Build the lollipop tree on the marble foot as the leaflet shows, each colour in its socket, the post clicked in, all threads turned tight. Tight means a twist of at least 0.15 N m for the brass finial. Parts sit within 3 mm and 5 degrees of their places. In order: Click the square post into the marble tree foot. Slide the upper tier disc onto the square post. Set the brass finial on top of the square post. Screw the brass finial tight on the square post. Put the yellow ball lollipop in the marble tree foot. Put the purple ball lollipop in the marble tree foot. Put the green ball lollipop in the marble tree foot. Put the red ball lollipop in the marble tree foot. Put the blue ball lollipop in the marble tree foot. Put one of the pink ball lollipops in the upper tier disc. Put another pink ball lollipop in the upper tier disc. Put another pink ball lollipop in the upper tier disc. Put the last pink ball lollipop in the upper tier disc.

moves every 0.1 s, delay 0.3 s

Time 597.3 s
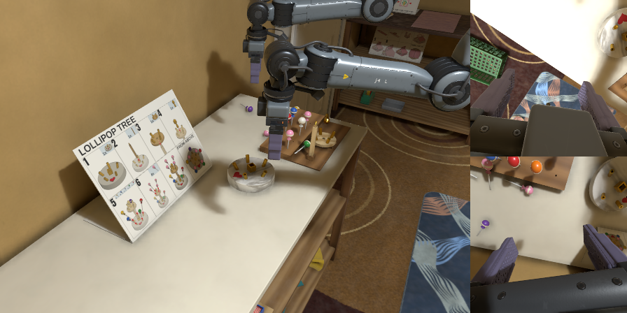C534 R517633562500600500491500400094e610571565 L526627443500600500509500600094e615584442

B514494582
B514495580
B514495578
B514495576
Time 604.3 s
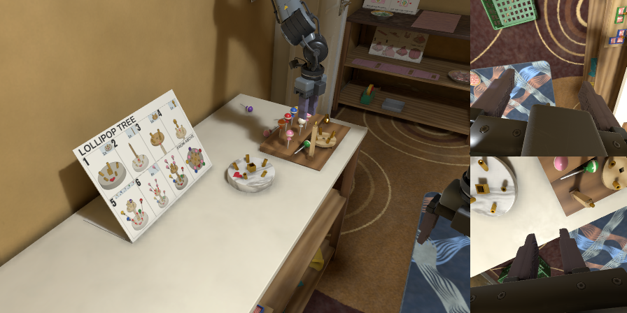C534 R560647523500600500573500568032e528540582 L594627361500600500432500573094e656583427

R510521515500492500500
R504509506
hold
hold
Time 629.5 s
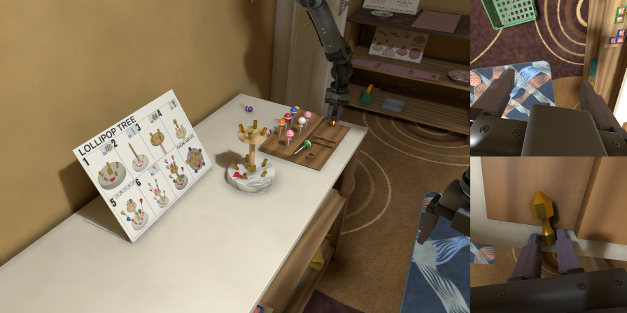C534 R606699609500600501402500521025e565568593 L594627361500600500432500573094e656584427

R497491482517500496500
R497496479518500496500
R496495481519499496500
R495495481520499496500
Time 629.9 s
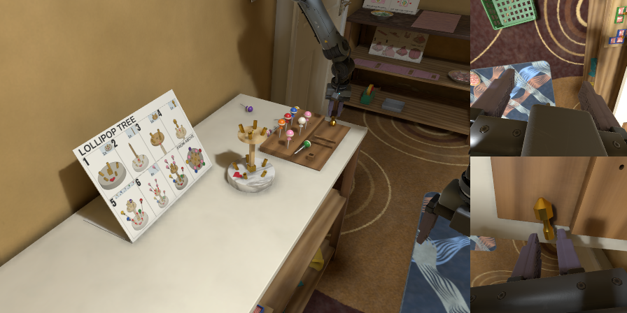C534 R605691604503599516402500521033e555562594 L594627362500600500432500573094e656584427

R495495481518500496500
R496497488511500498500
hold
R501500501502500500500
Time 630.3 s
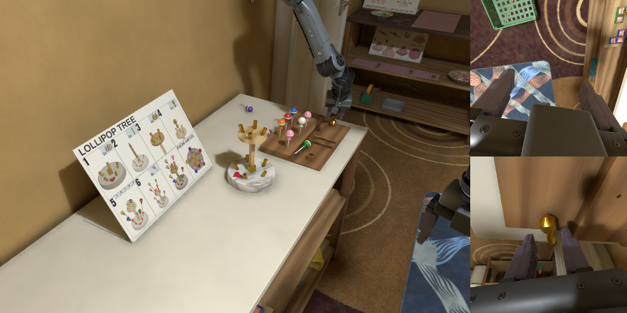C534 R603689596509590542402500520037e551564587 L594627361500600500432500573094e656584427

R500500500
hold
hold
hold
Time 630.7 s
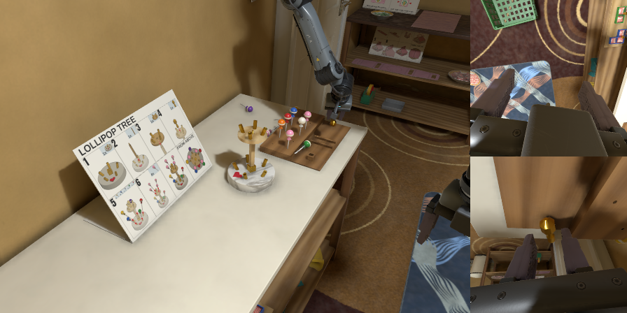C534 R603688594510587549402500520037e552567584 L594627361500600500432500573094e656584427

R501509506
R502519511
R504522513
R503520511500501500500
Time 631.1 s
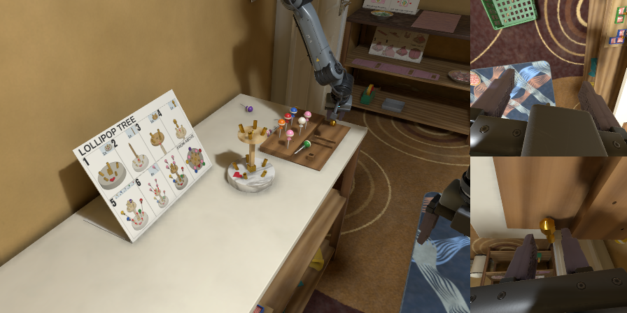C534 R603689594510587549402500520037e552567584 L594627361500600500432500573094e656584427

R502512507
hold
hold
R500500500499500500463
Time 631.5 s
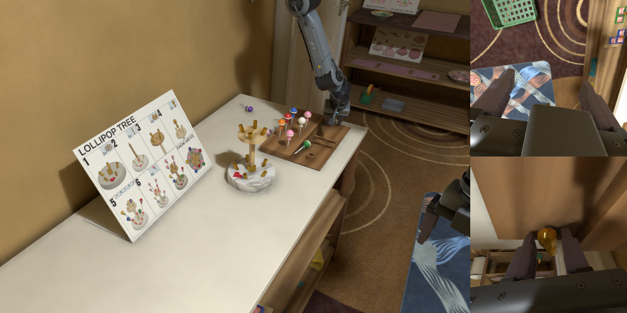C534 R604698599510587549402500521037e557571582 L594627361500600500432500573094e656584427

hold
hold
hold
hold
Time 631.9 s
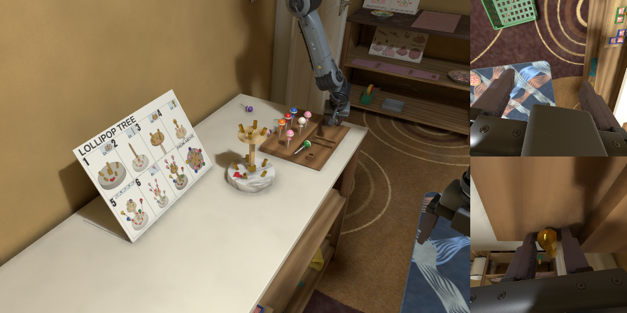C534 R604698600510587548402500521037e557572582 L594627361500600500432500573094e656584427

hold
R500497500
R500483500
R499468500
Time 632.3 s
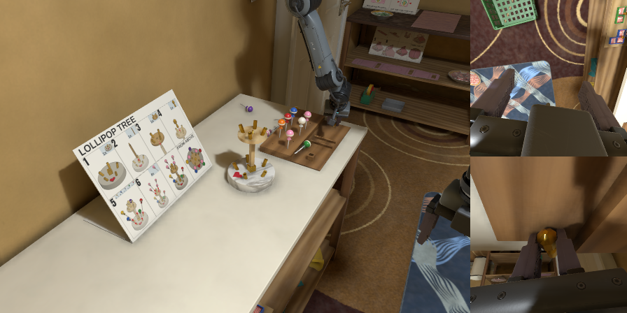C534 R604698599510587548402500521025e557572582 L594627361500600500432500573094e656584427

R499461501
R500463501
R501478501
R500493500501500500500
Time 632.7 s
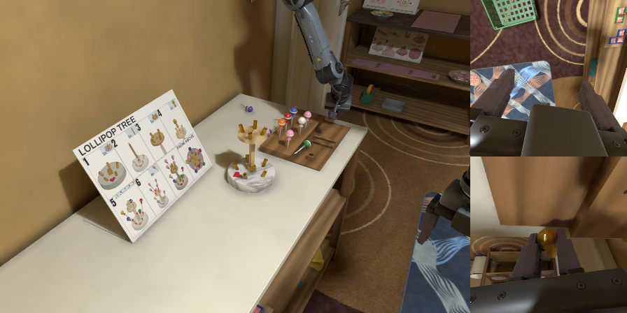C534 R604688599510587548402500521025e553567585 L594627361500600500432500573094e656584427

hold
hold
hold
hold
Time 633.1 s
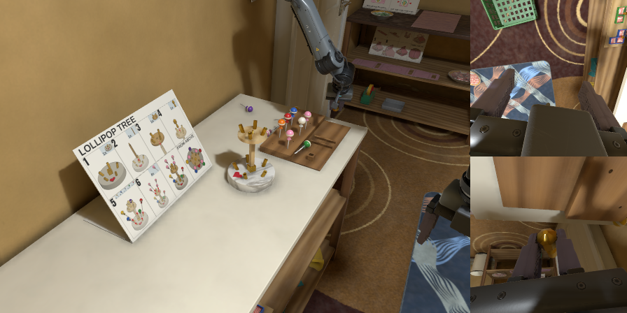C534 R604680599510587549402500521025e549561589 L594627361500600500432500573094e656584427

R487492487493497499500
R474484473486494497500
R466480468484494497500
R468480466483494497500
R470480466483494497500
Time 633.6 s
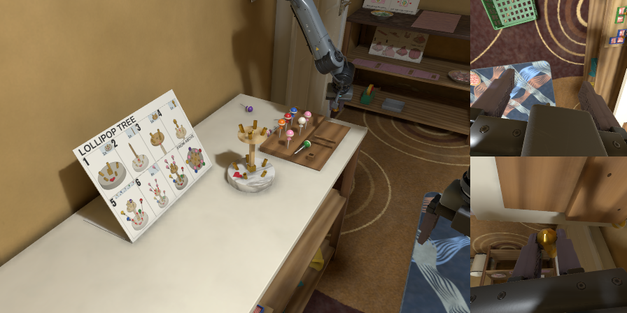C534 R602679597510589545402501519025e547558590 L595627361500600500432500573094e656584427

R469480467483494497500
R469480467483494497500
R469480466483494497500
R469479466483493497500
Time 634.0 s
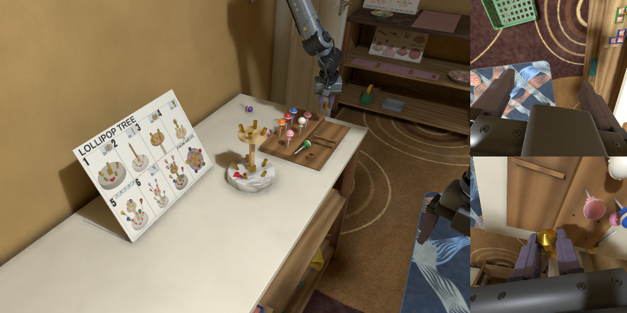C534 R588670583511597523401509508025e538542595 L594627361500600500432500573094e656584427

R469479467483493497500
R469479467483494497500
R470479468483494496500
R470478467483494496500
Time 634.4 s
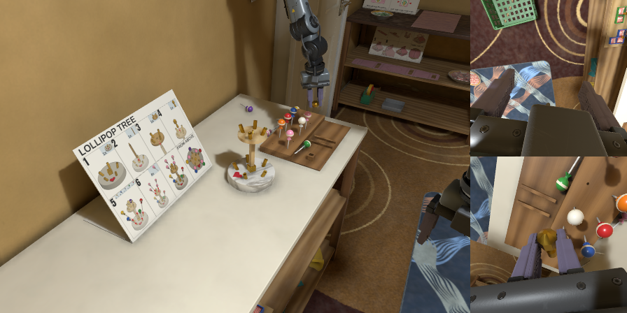C534 R574661569514599500401514496025e536528600 L594627361500600500432500573094e656584427

R470478468484494497500
R470479468484494497500
R469480468483494497500
R469482468484494497500
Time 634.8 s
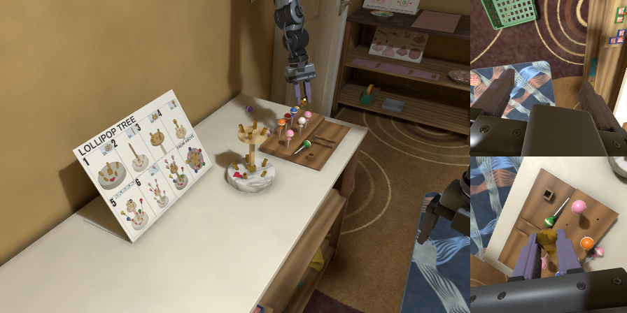C534 R560652554520595476403516482025e535517603 L594627361500600500432500573094e656584427

R469484467484494497500
R469487466483494497500
R469489467483494497500
R468492466484494497500
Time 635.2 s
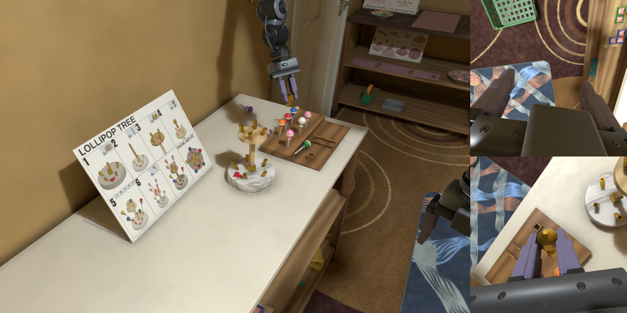C534 R547643540527586456406514470025e535514603 L594627361500600500432500573094e656584427

R467494466484494497500
R467496466484494497500e488525477
R469499467484494497500
R474509472487495498500
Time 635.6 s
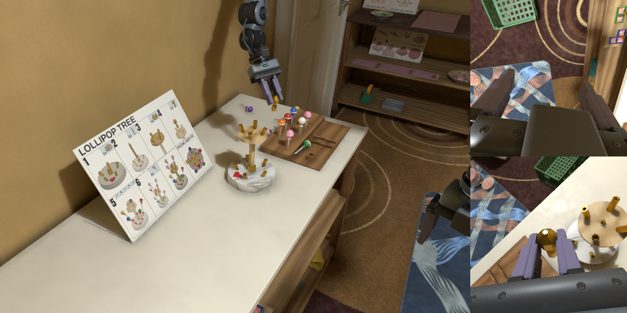C534 R532638526535571439410509458025e532520598 L594627361500600500432500573094e656584427

R482519481491497499500
R491514490495499499500
R498505498
hold
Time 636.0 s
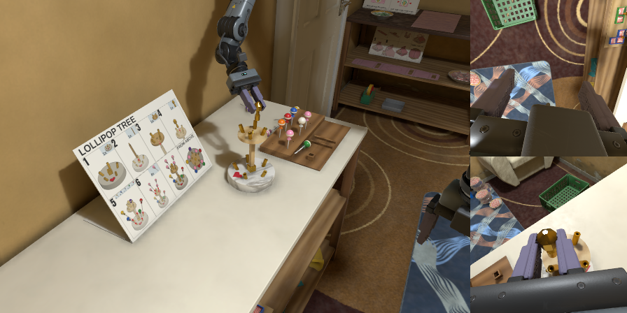C534 R519639512544553428414501449025e527533587 L594627361500600500432500573094e656584427

R500500501
hold
R499502500
R499504500
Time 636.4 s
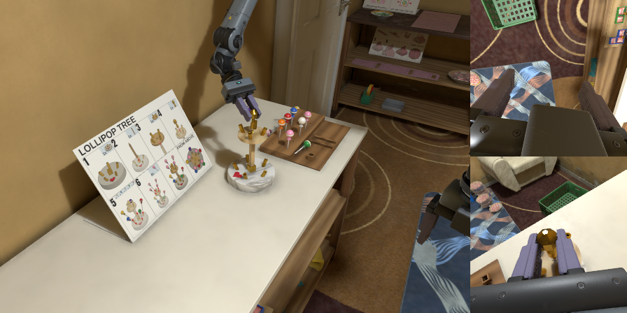C534 R516642510545550426415500448025e527538582 L594627361500600500432500573094e656584427

R500505500
R500506500
R500506500
R500505500
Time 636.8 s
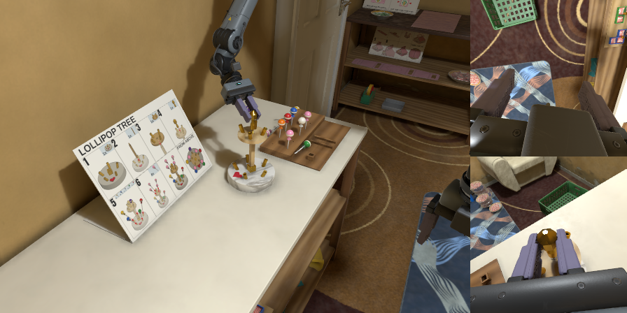C534 R516643509545550426415500448025e527539582 L594627361500600500432500573094e656584427

R499505500
R499504500
R500503500
hold
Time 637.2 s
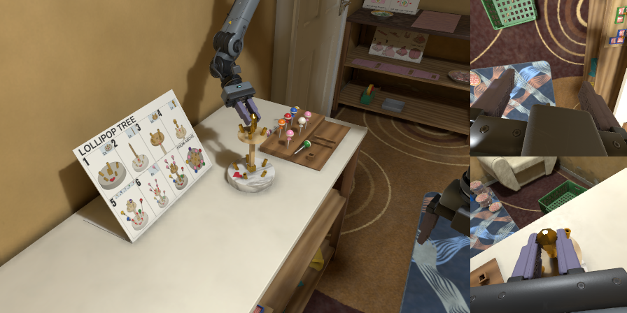C534 R516646509545550426415500448025e527541580 L594627361500600500432500573094e656584427

hold
R500500500500500500500
hold
hold
hold
R500500500500500500510
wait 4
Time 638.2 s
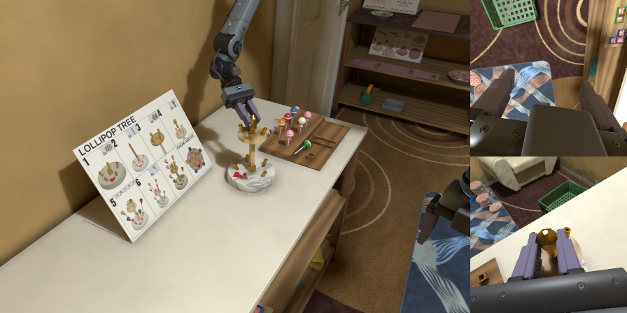C534 R516646509545549426415500448025e527542580 L594627361500600500432500573094e656584427

R500502500505500504500
R500503500511500508500
R499503500514500509500
R500503500515500509500
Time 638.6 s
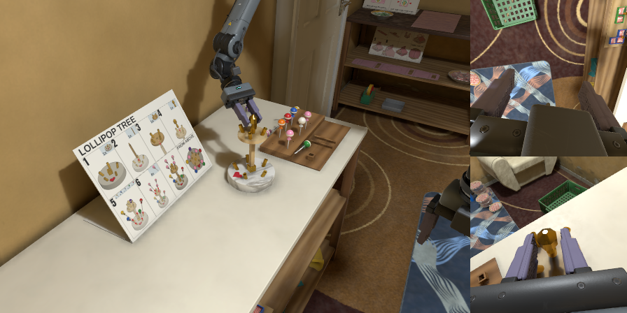C534 R516647509545550426415500448035e527542580 L594627361500600500432500573094e656584427

R500502500515500509500
R500501500514500509500
R500501501514500509500
R500502500515500509500
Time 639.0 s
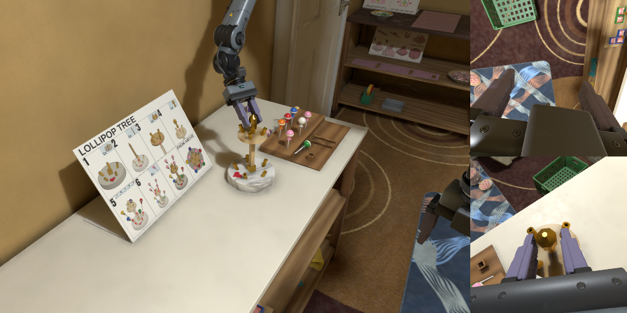C534 R516648509538568437415500448035e525535582 L594627361500600500432500573094e656584427

R499502500515500509500
R500501500514499509500
R500500501514500509500
R500500501515500509500
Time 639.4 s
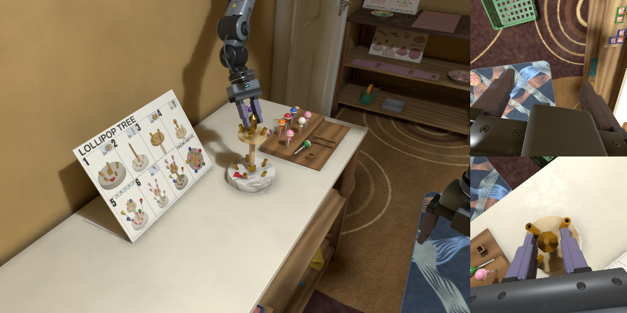C534 R516649510527585455415500448035e524531582 L594627361500600500432500573094e656584427

R499500500515500509500
R499500500514500509500
R500500501514500509500
R500500501514499509500
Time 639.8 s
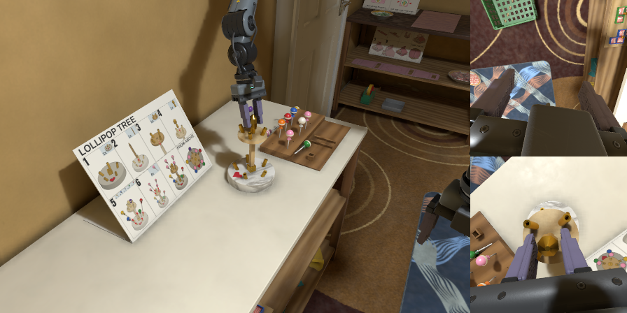C534 R516649510515596475415500447035e522530579 L594627361500600500432500573094e656584427

R500500500509483507500
R499500500504464503500
R499500502501470500500
R500500500500488500500
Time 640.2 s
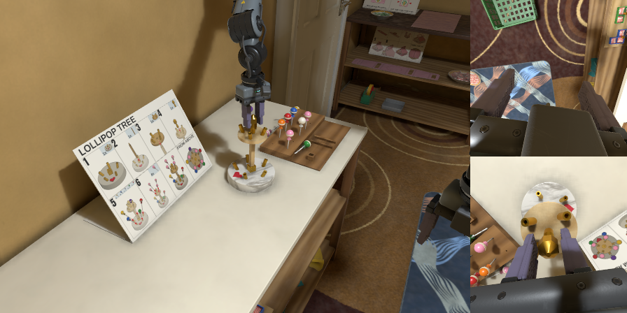C534 R516649510502600496415499447035e519533571 L594627361500600500432500573094e656584427

R501500500
R501500500500500500465
hold
R500500500
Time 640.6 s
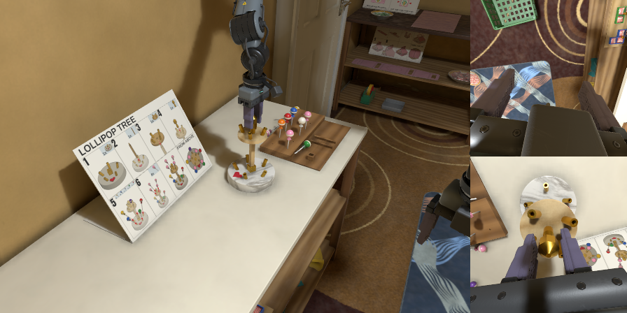C534 R515649511500600500440500420035e518532569 L594627361500600500432500573094e656584427

hold
hold
hold
R500500500500501500500
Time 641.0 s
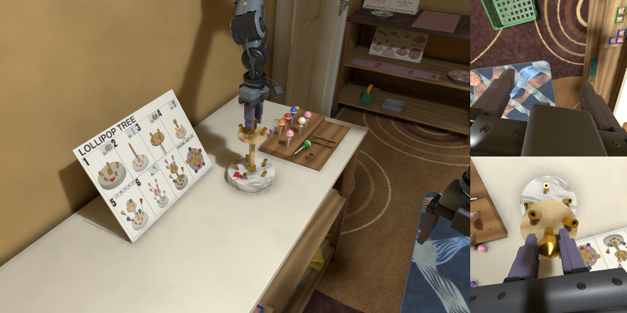C534 R516649510499600500441499420026e518532569 L594627361500600500432500573094e656584427

R500500500500518500500
R500500500500540500500
R500500500500551500500e501502502
R500500500499553500500
R500500500499553500500
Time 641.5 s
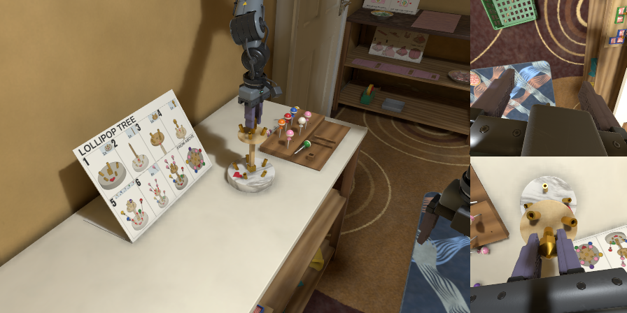C534 R516649510500600500432500427025e518533569 L594627361500600500432500573094e656584427

R500500500500553500500
R500500500500553500500
R500500500499553500500
R500500500499553500500
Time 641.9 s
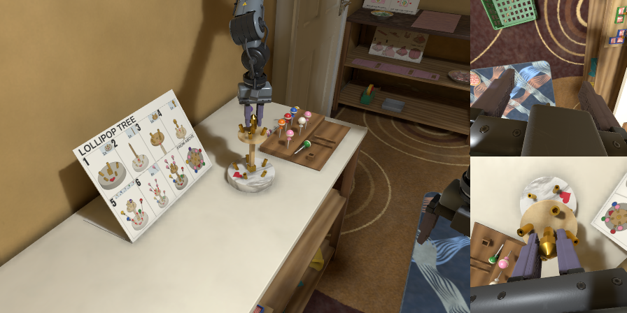C534 R516649510500600500400500497025e519535570 L594627361500600500432500573094e656584427

R500500500500553500500
R500500500500553500500
R500500500500553500500e502502502
R500500500500553500500
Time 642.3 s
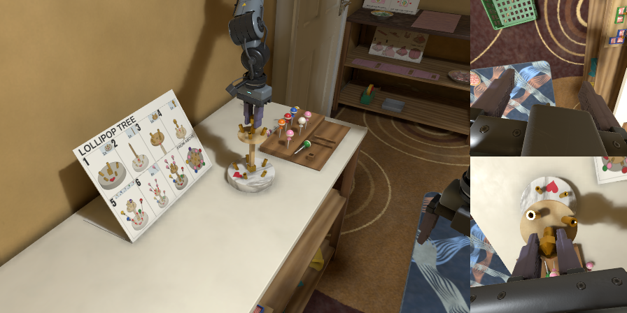C534 R516649510500600500429500571025e521537572 L594627361500600500432500573094e656584427

R500500500500553500500
R500500500499553500500
R500500500499553500500
R500500500500553500500
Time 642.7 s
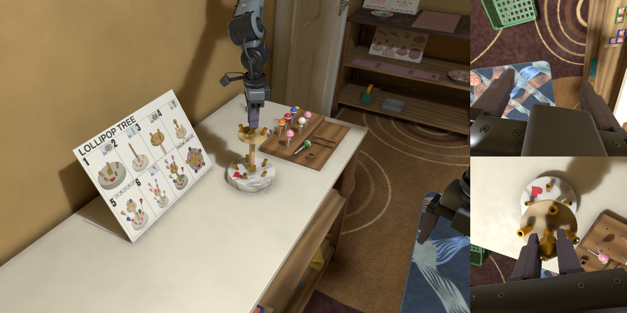C534 R516649510500600500503500600025e522539572 L594627361500600500432500573094e656584427

R500500500500554500500
R500500500500554500500
R500500500500553500500e502502502
R500500500500553500500
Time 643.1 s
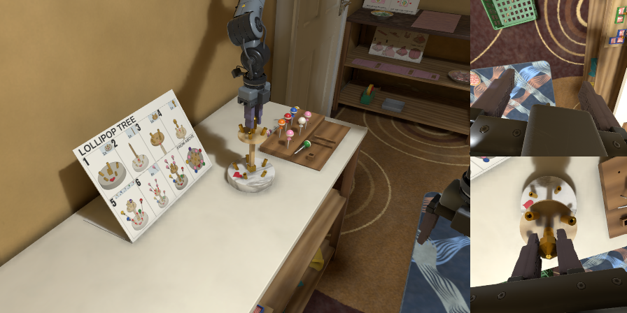C534 R516649510500600500575500567025e524541574 L594627361500600500432500573094e656584427

R500500500500553500500
R500500500500553500500
R500500500500553500500
R500500500500553500500
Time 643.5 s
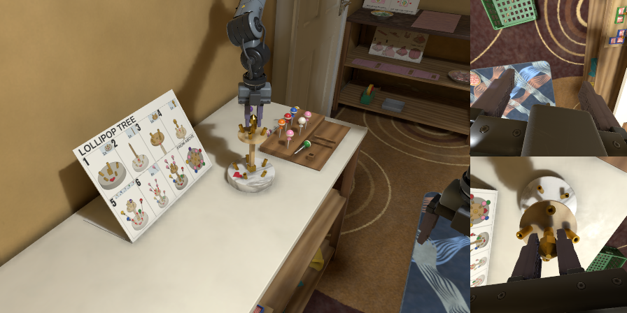C534 R516649510500600500600500491025e525543574 L594627361500600500432500573094e656584427

R500500500500553500500
R500500500500553500500e503504502
R500500500500552500500
R500500500500535500500
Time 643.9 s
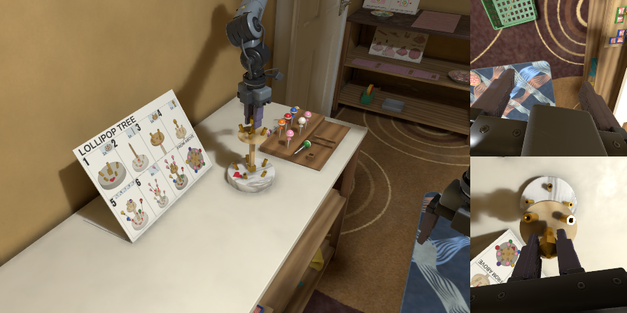C534 R516649510500600500562500421025e527546575 L594627361500600500432500573094e656584427

R500500500500513500500
hold
hold
R500500500500500500510
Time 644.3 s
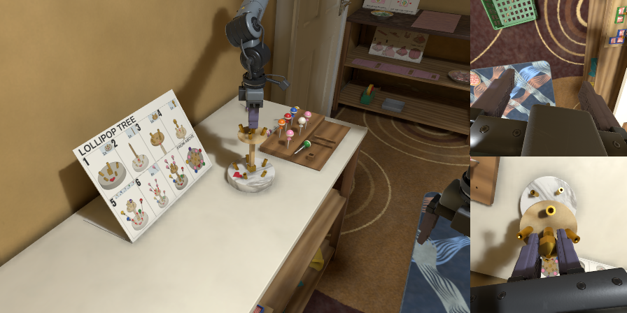C534 R516649510500600500497500400025e529548576 L594627361500600500432500573094e656584427

R500500500500500500509
hold
hold
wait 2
R500500500500492500500
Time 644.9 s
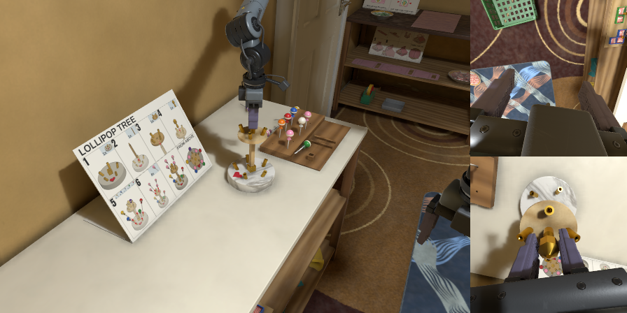C534 R516649510500600500495500400034e529548576 L594627361500600500432500573094e656584427

R500500500500471501500
R500500500500454501500
R500500500500448500500
R499500500500447500500
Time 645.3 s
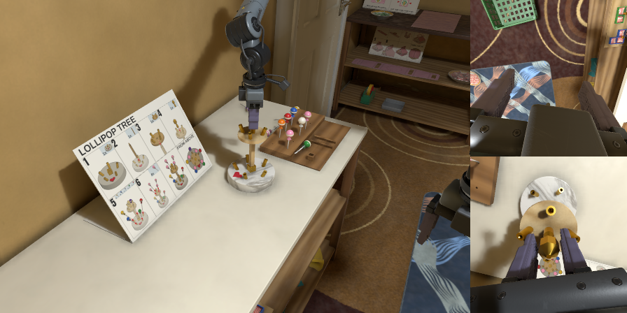C534 R516649510500600500506500400034e529548576 L594627361500600500432500573094e656584427

R500500500500447500500
R500500500501447500500e494492496
R500500500501447500500
R499499500500447500500
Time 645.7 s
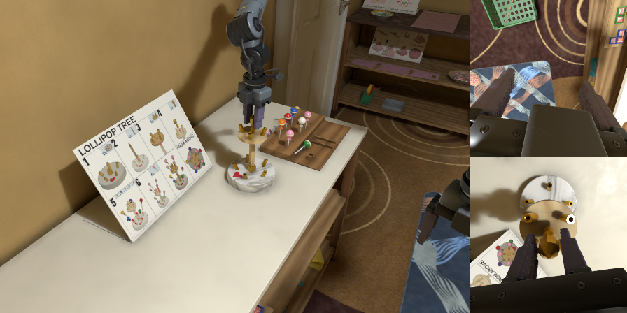C534 R516649510500600499575500434034e527546576 L594627361500600500432500573094e656584427

R501500501500447500500
R500500500500447500500
R500500500500447500500
R500500500500447500500
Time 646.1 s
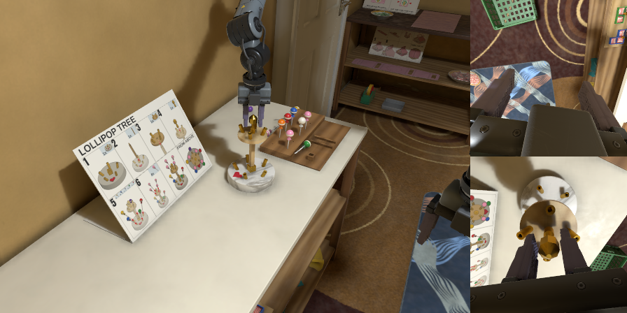C534 R516649511500600500600500509034e525543574 L594627361500600500432500573094e656584427

R500500500500447500500
R500500500500447501500
R500500500500447501500e495493497
R500500500500447500500
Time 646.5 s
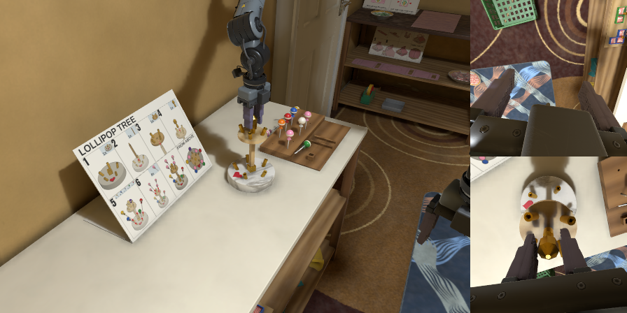C534 R516649510500600500561500579034e524541574 L594627361500600500432500573094e656584427

R499499500500447500500
R500500500500447500500
R500500500500447500500
R500500500500447500500
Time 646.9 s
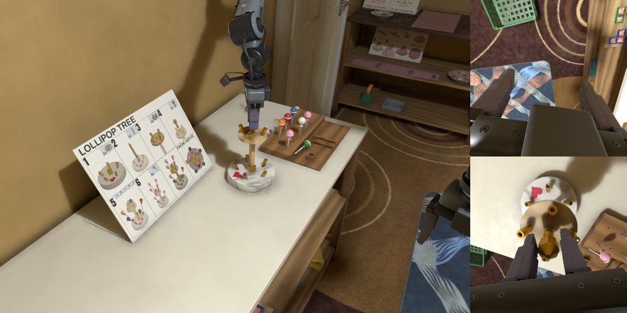C534 R515649510500600500485500599034e522539572 L594627361500600500432500573094e656584427

R500500500500447500500
R500500500500447500500
R500500500500447500500e496493495
R500500500500447500500
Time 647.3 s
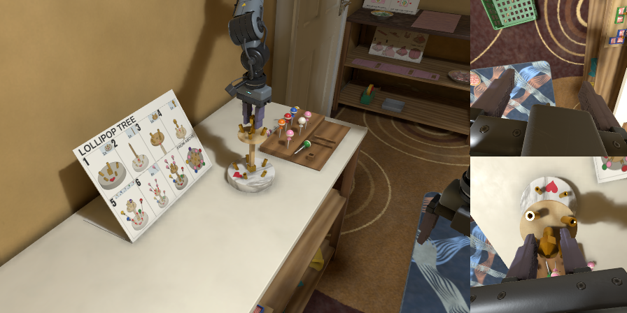C534 R515649511500600500418500557034e521537571 L594627361500600500432500573094e656584427

R500500500500447501500
R501500500500447500500
R500500500500447500500
R499500500500455500500
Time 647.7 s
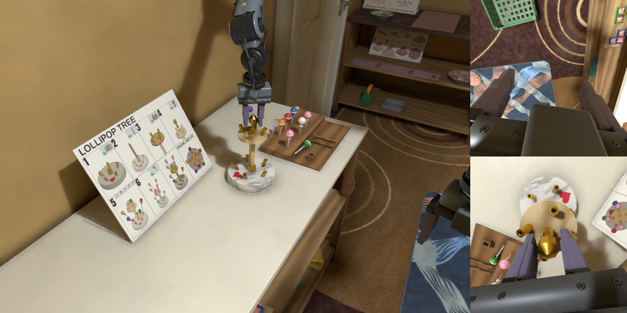C534 R515649510500600500402500479034e519534570 L594627361500600500432500573094e656584427

R500500500500476500500
R500500500500493500500
hold
R500500500500500500466
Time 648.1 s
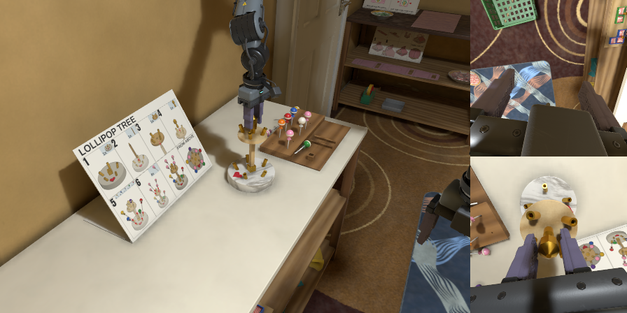C534 R515649511500600500439500421034e518532569 L594627361500600500432500573094e656584427

hold
hold
hold
hold
hold
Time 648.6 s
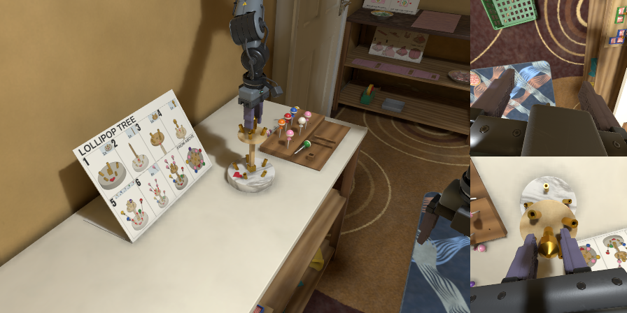C534 R515649510500600500441500419030e518532568 L594627361500600500432500573094e656584427

R500500500500509500500
R500500500500530500500
R500500500500546500500
R500500500500552500500
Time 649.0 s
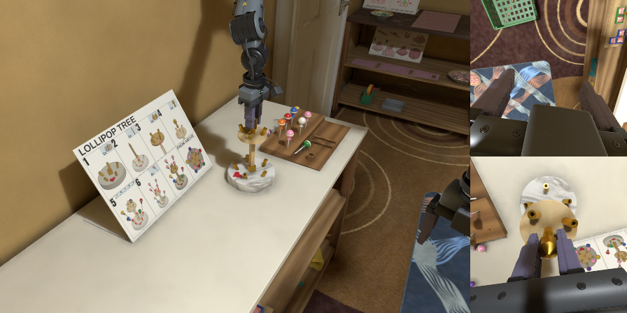C534 R515649510500600500437500423025e518532569 L594627361500600500432500573094e656584427

R500500500500553500500e501502502
R500500500500553500500
R500500500500553500500
R500500500500553500500
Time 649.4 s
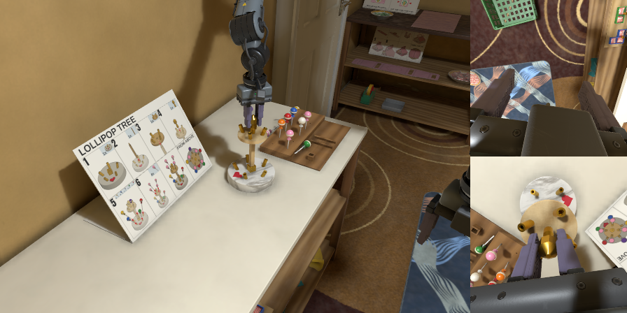C534 R516649510500600500403500477025e519534570 L594627361500600500432500573094e656584427

R500500500499553500500
R500500500499553500500
R500500499500553500500
R500500499500553500500
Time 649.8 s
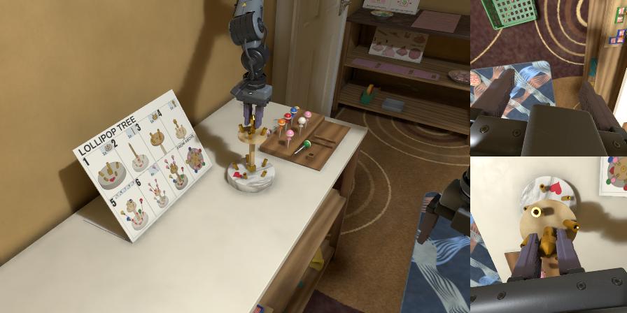C534 R516649511500600500416500555025e520536571 L594627361500600500432500573094e656584427

R500500500499554500500
R499500500499553500500e502502503
R499500500499553500500
R499500500499553500500
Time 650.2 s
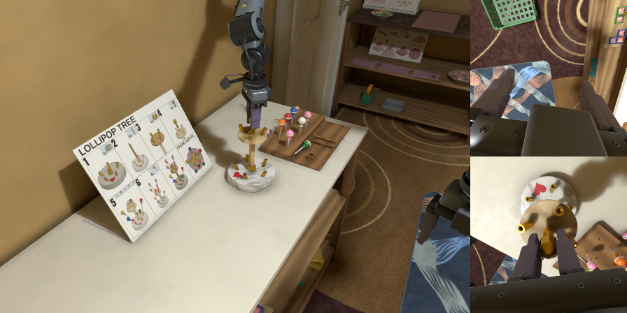C534 R516649510500600500483500598025e522539572 L594627361500600500432500573094e656584427

R500500500500553500500
R499500500500553500500
R500500500499553500500
R500500500500553501500
